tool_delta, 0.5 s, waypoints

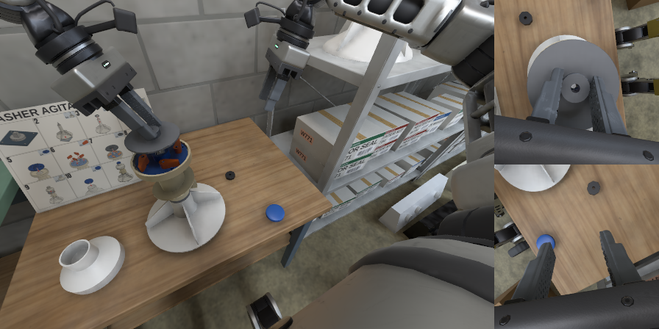R 46 197 413, -32 95 -5, -14 0 99, 48. L -178 190 286, 41 91 4, 10 0 -100, 28. Base. Camera 517, 0 71 71, 100 0 0

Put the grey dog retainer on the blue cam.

R500500500 L487500525500500500472 B500500500
